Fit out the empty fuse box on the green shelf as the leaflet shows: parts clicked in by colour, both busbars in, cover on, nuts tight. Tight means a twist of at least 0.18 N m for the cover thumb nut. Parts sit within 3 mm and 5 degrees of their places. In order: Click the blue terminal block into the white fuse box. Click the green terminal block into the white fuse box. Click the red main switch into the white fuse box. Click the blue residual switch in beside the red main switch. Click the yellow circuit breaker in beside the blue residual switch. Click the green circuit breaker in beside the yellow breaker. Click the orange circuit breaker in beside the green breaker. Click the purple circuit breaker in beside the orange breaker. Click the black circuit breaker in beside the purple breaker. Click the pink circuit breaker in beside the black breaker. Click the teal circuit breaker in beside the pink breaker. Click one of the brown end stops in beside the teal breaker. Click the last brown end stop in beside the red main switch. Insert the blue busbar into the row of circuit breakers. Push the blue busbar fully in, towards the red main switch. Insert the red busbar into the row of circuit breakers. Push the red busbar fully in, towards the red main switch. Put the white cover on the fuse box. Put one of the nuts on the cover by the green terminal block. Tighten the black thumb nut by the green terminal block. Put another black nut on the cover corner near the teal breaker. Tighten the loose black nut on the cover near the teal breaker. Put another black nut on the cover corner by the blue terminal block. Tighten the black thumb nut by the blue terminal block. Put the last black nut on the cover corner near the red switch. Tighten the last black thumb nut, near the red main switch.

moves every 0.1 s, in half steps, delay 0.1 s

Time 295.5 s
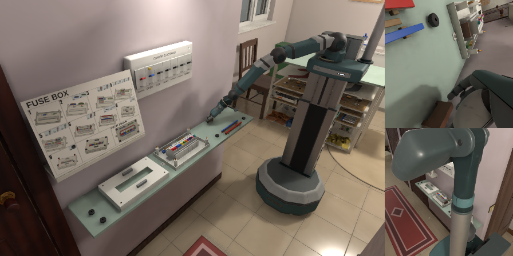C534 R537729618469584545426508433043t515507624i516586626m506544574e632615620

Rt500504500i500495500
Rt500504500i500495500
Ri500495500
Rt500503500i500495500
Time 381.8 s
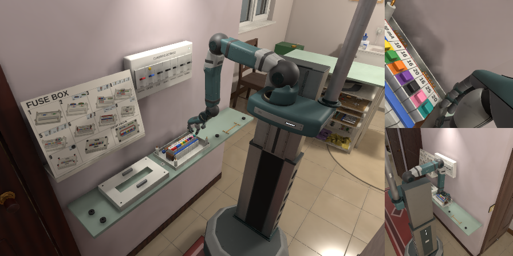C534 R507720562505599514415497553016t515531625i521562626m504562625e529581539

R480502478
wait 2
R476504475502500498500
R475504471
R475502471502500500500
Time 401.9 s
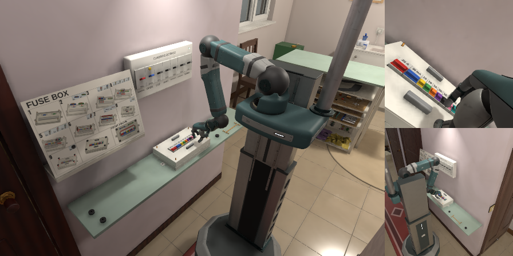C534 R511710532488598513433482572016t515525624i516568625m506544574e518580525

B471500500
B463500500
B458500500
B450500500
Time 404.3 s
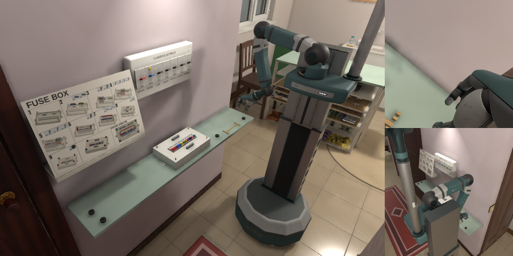C534 R592710625488598513433482572021t515521624i516572625m506544575e601579619

hold
hold
hold
R508524510496504497500
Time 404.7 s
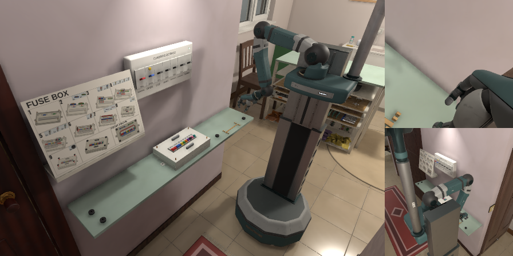C534 R592710624488598513433482572021t515521624i516572625m506544575e601579619

R519550518495508495500
R526566525493510493500
R527570528491512492500
R524564523493510495500
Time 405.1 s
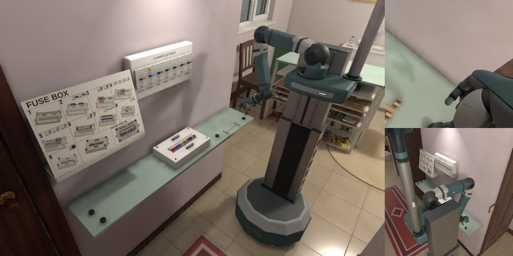C534 R596721628492599510437488577021t515521624i516572625m506544575e603586623

R517552516496508497500
R510540510498504498500
R505530505
R502516500
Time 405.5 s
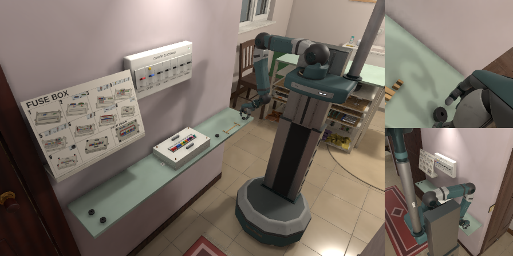C534 R599731631495600507440491580021t515521624i516572625m506544575e607596626

hold
R500500500
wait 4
R500498500
hold
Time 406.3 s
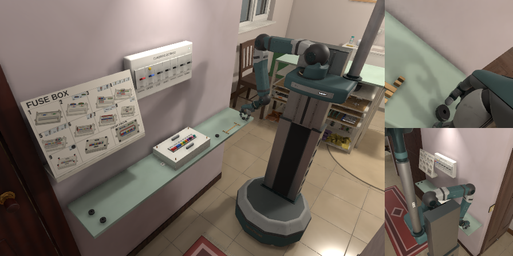C534 R599733631495600507440491580021t515521624i516572625m506544575e607598626

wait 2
Rt500505500i499496500
R500498500
R500498500500502502500i500496500
Rt500504500i500496500
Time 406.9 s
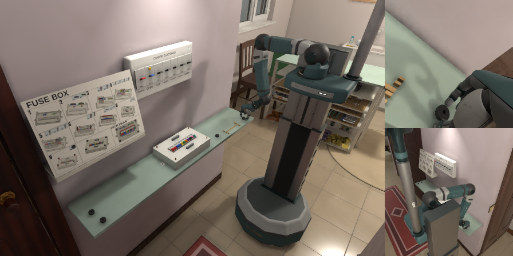C534 R599732631495600507440491580017t515525624i515569625m506544575e607597626

R500500500500500500500i500496500
Rt500503500i500496500
Rt500499500i500499500
R500498500t500504499i501495499m500500499
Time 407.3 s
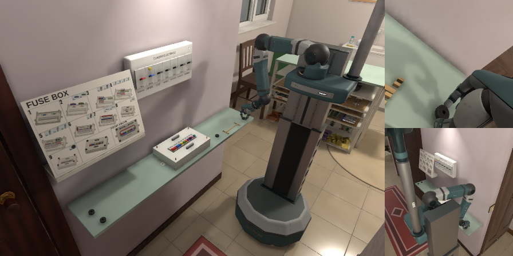C534 R599732631495600507441491580012t515528624i515566626m506544574e607597626

R496484501t500508498i501492498m500500497
R487468504500498500500t501507498i501494498
R466458508500492500500t501507499i501494499m500500497
R443456509500488500500m500500497
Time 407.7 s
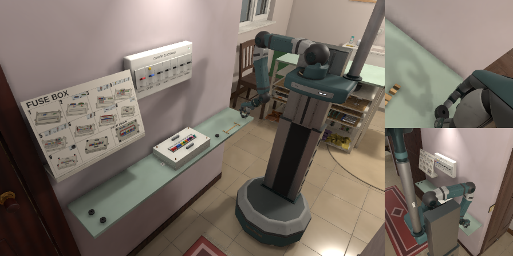C534 R597728632495600507440491579011t515528624i516564625m506544572e606594626

R424454514502484500500m500500497
R415454516500484500500t500508498i500492498m500500497
R413456516500484500500i500491498m500500497
R413456516500486500500t501509498m500500497
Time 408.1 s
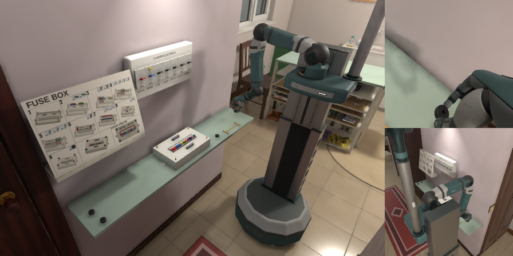C534 R581718635494600507432491572010t515529624i515565625m506544568e601582620

R416458514500488500500m500500497
R426462512500490500500t500509498m500500497
R456478506500494500500
R484492501m500501498
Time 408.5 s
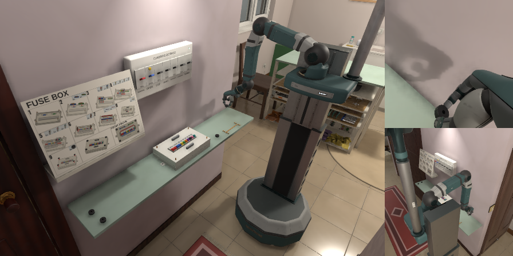C534 R565710638494600507426491566010t516529624i515564626m507544564e597573614

hold
hold
hold
B505500500
B514500500
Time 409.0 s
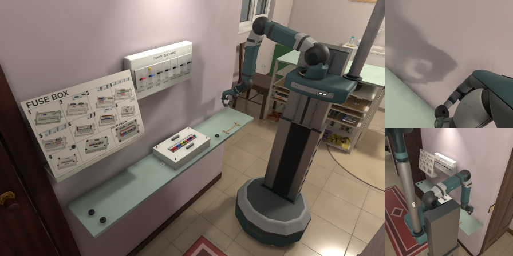C534 R564710638494600507426491566011t515529624i515564626m507545563e597572613

B525500500
B535500500
B544500500
B552500500
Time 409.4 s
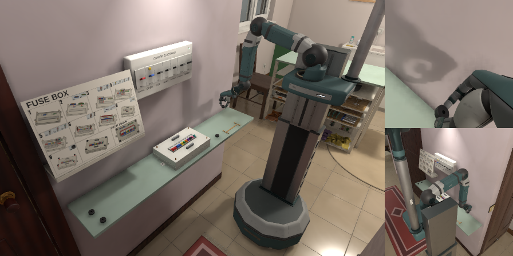C534 R558710631494600507426491566011t515529624i515564626m507545563e591572606

B559500500
B564500499
B568500499
B569500500
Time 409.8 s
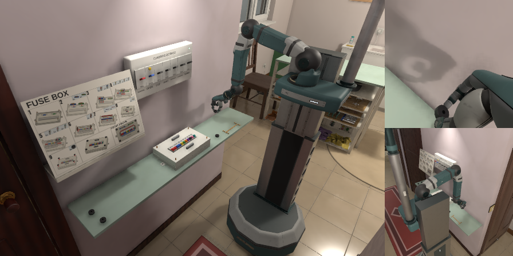C534 R542710613494600507426491566011t515529624i515564626m507545563e575572588

B570500500
B568500500
B566500500
B561500500
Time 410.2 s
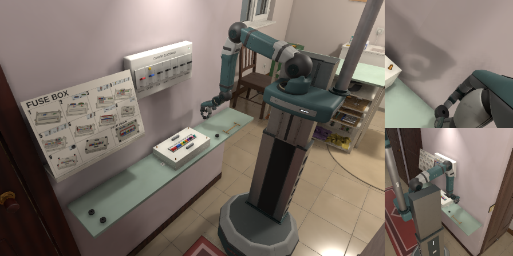C534 R523710591494600507426491566011t515529624i515564626m507545563e555572566

B554500500
Ri502490497 B548500500
B540500500
B530500500
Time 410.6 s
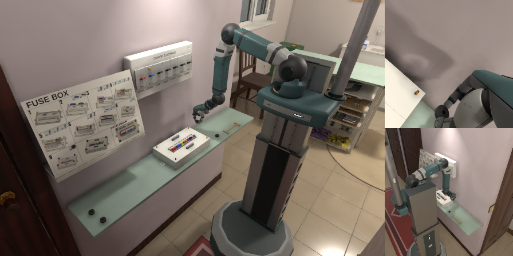C534 R511709578493600505426491566011t515529624i515564626m507545563e540573549

Rt500510497 B519500500
Rt501508498i501493498
hold
R477502473502500498500
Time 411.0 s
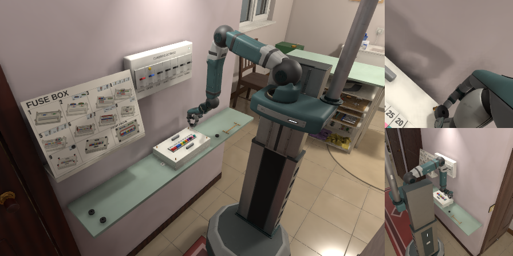C534 R504710570493600506425491566011t515529624i516564625m507545563e534573542

Rm500500501
hold
hold
hold
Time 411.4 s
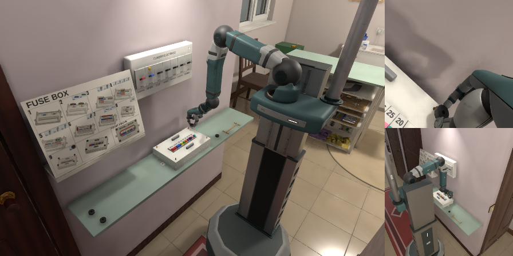C534 R504710570493600506425491565011t515529624i516564625m507545563e534573542

R469508490
R459512502502502500500
R454512505
R459510500
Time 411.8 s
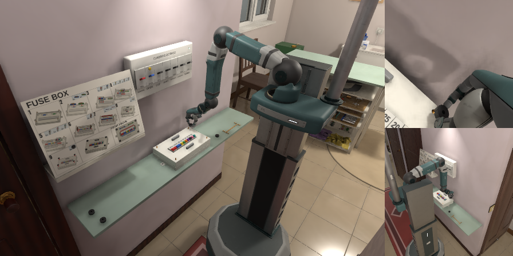C534 R502711572493600507425490566011t515529624i516564625m507545564e534574542

R469506492
R477504483502502498500
hold
hold
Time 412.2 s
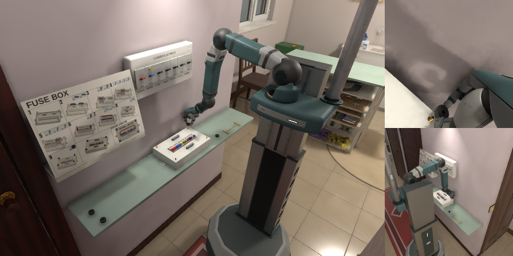C534 R499712575493600507425490566011t515529624i516564625m507545564e534576543

R480510478504500499500
R480518476505498497500
R480518476503498496500
R480512478
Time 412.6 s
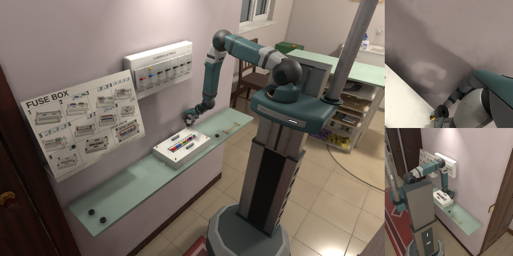C534 R498714575493599508424490564011t515529624i516564625m507545564e533578543

R482510478i501492498
R482512478t501509498i501490497
R480512478t501511498i501488497m500500499
R480514478t502512497i502487496
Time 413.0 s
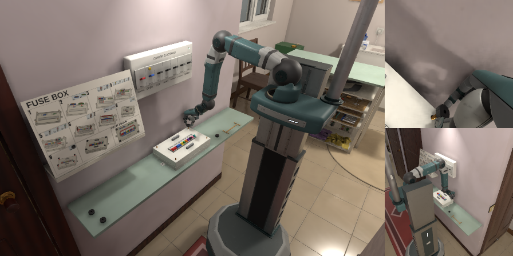C534 R498714575493599508424490564010t515529624i515564625m507545564e533579543

R482516476t502514497i502485496
R482516476t503515496i503484495
hold
hold
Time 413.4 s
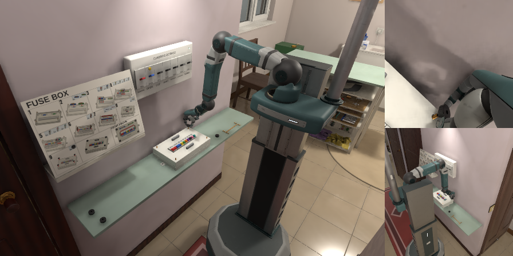C534 R498716575493599508424490564009t513531624i515564625m507545563e533580543

Rt505514496
hold
hold
R482508478
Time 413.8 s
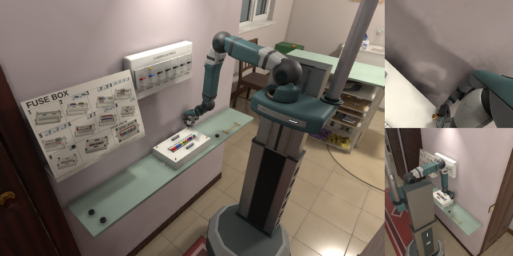C534 R498716575493599508424490564009t513531624i516564625m507545563e533580543

R482506478
R479506480
hold
R478506477
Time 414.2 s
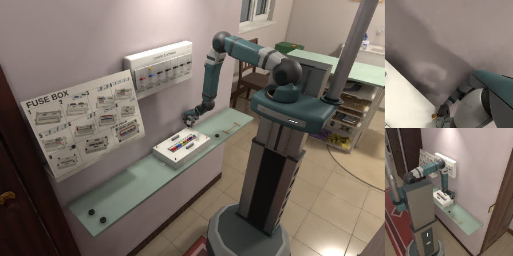C534 R498716576494599508424490564009t514530624i516564625m507545563e533580543

R476506475
R477508473t506514496
R479508472502500498500
R483508472
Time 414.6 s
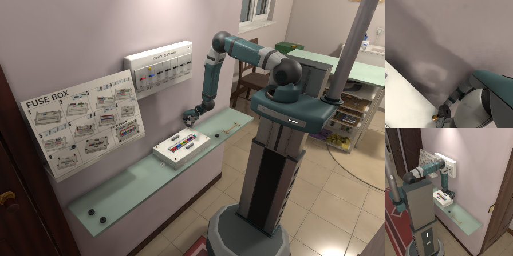C534 R498715575493599508424490564009t513530624i516564625m507545563e533580543

R485508475
R486508477
R486508479500504498500
R484508479
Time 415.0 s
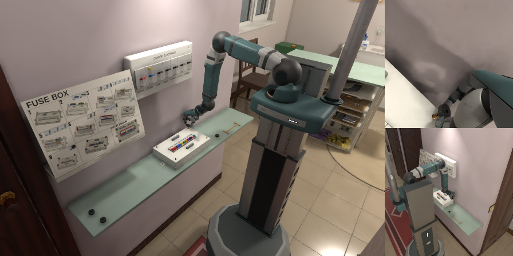C534 R499715575494599509424489564009t515531624i516564625m507545563e533580543

R481508480
R480508478
R478508475
hold
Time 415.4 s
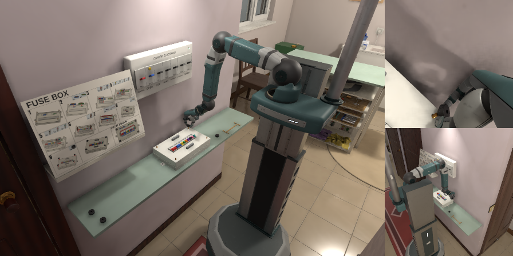C534 R499715575494599508424490564009t516530624i516564625m507545563e533580543

R478510475
hold
R480510476
hold
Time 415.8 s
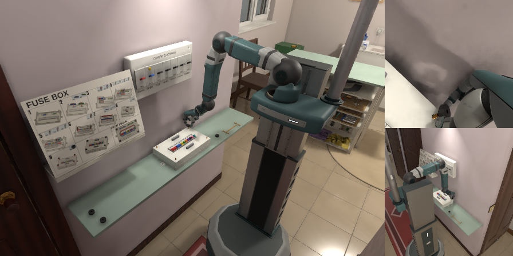C534 R498715575493599508424490564009t515531624i516564625m507545563e533580543

hold
R480506478502502498500
R482500478
R483492474
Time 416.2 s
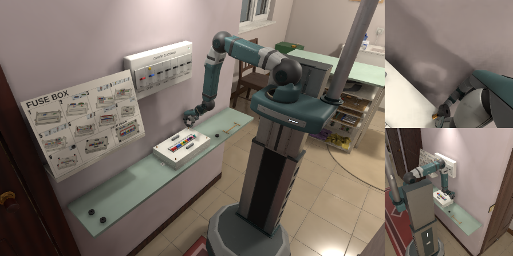C534 R498715575493599508424489564009t515530624i516564625m507545563e533580543

R485488471
R492488458502500500500t501512497i501487496
R501492443t499507498i500492498
R507502430500500500500t498506499i500494499
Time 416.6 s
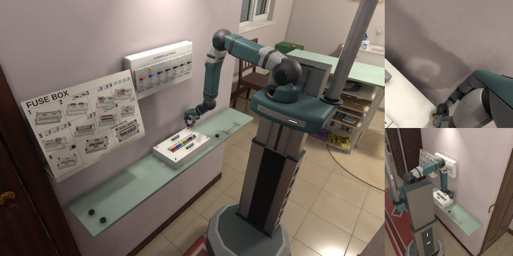C534 R500713572493599509424489563009t519530624i515563625m507545563e533577542

R510510427
R501510443500500500500i501493498m500500501
hold
hold
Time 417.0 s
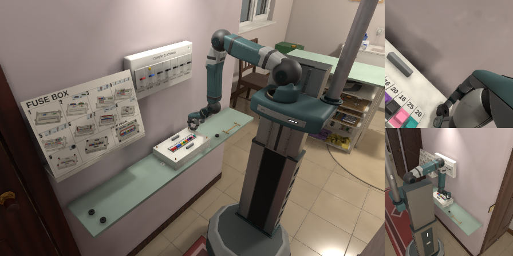C534 R505713564492599508423489563010t518529624i515564625m507545563e532577541

R480504478500502498500
hold
hold
R480508478
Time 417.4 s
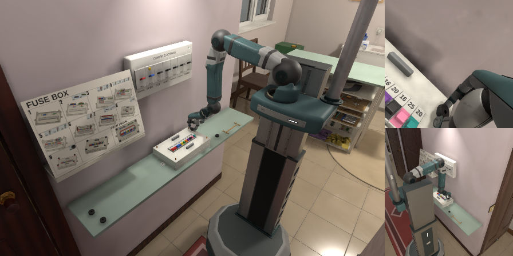C534 R505714564492599507423489563010t518529625i515564625m507545563e532577541

R480516478t498507498
R482518478
R482516476
R482512478
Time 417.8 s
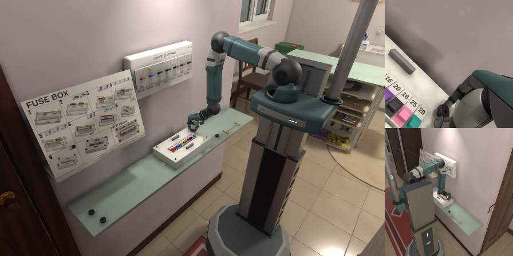C534 R505716564492599507423489563010t516529624i515564625m507545563e531579541

R480510478
hold
Ri501492498
Rt501509498i502490498
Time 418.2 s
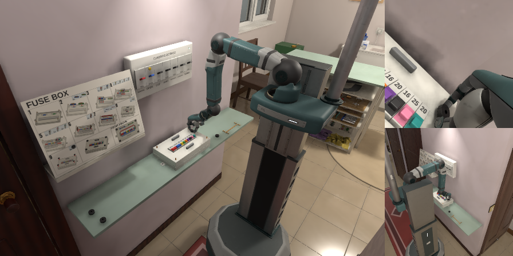C534 R505717564492599507423489563010t515529624i515564625m507545563e531581541

Rt501511497i502489497
Rt500509498i501491498
Rt500503499i500497499
Rt500499500i500501500
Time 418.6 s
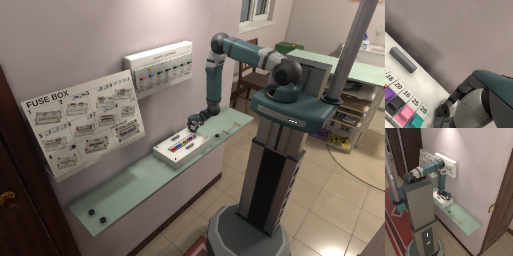C534 R505717564492599507423489563010t515529624i515564625m507545563e531581541

Rt500496500i500503500
Rt500494500i500505500
Rt500491500i500507499m500501503
Rt500491501i500505500m500498507
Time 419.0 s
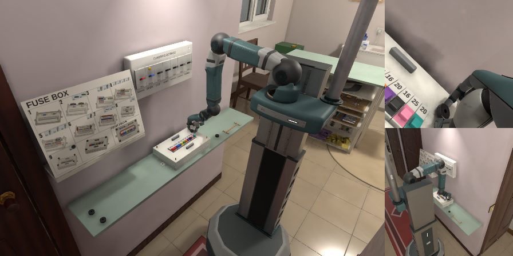C534 R504717564492599507423489563015t515527624i515569625m507545564e531581541

Rt500491501m500498508
Rm500499507
Rt499493501
hold
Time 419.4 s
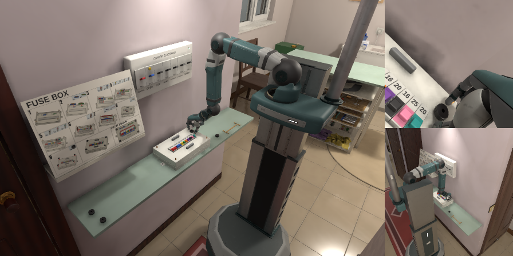C534 R504717564492599507423489563021t516522624i515573626m507543573e531581541

R484506477
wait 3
R481506474500500498500
R479506473498500498500
R479506473
R481506474500502498500
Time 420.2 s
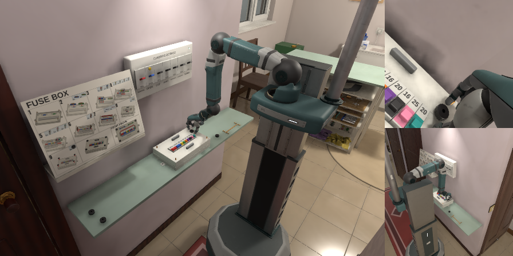C534 R504717564493600506423490563023t514520624i515573626m507544574e531580541

hold
Rt502497500
Rt502503500i500494500
Rt502505500
Ri500494500
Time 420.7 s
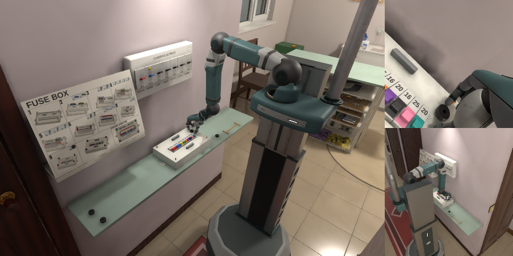C534 R504717563493600506423491563021t514520624i515570626m507544574e531580541

Rt501505500i500494500
Rt501505500i500494500
Rt501505500i501494500
Rt501505500i501494500
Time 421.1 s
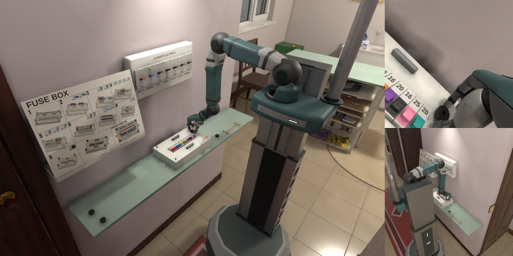C534 R504717563493600506423491563013t515525625i515563626m507544574e531580541

Rt501503499i501496499
Rt501509498i501491497m500500499
Rt502515496i502486495m500500497
Rt502517495i502485494
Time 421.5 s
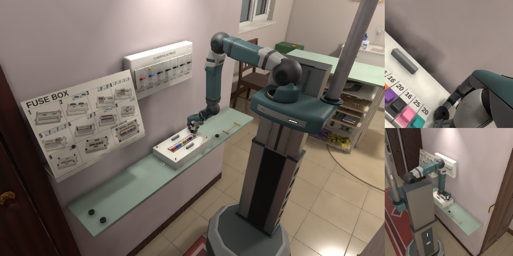C534 R504717563493600506423491563011t515525624i516560625m507544573e531580541

Rt502518496m500500497
Rm500500497
Rm500500497
Rm500500497
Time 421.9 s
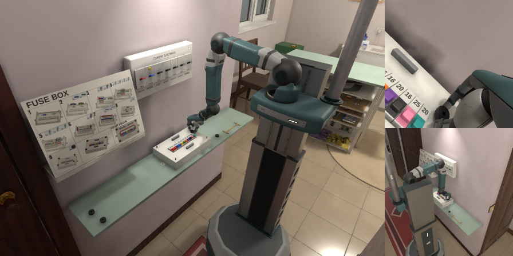C534 R504717563493600506423491563010t515527624i516560625m507544569e531580541

hold
R480500478m500500497
R480484478
R479466482m500500497
R469466500502504498500
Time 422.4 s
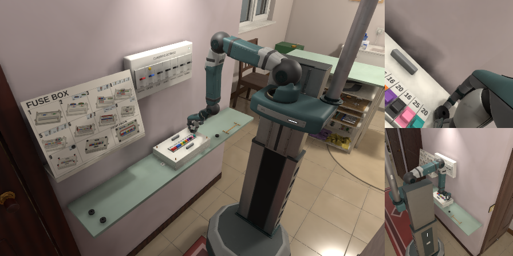C534 R504716563493600506423491563010t515527625i516560625m507544565e531579541

R460480519
R455498524502506498500m500501499
R458508518
R469508502
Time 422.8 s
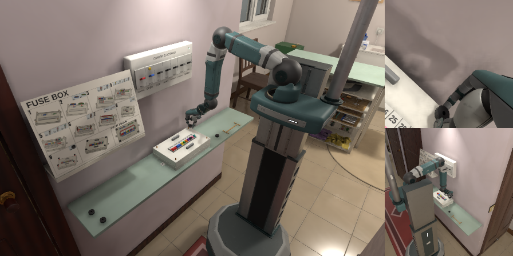C534 R500711570493600506424491565010t515527625i516560625m507544563e533575541

hold
hold
hold
R478506479500504500500
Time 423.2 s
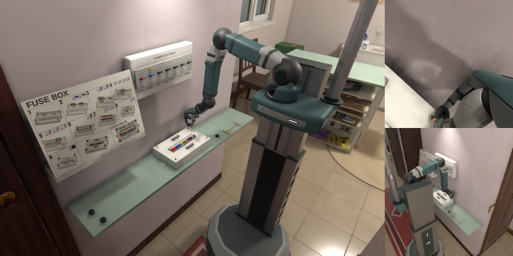C534 R499712573493600507425491565010t515527625i516560625m507545563e533576542

R477510481
R477510481
R479510480
R480508478
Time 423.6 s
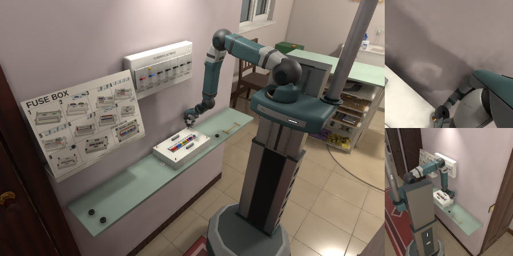C534 R498713574493600506425491566010t515527625i516560625m507545563e533577542

R482508478
R482508478
R482508478
R480508478
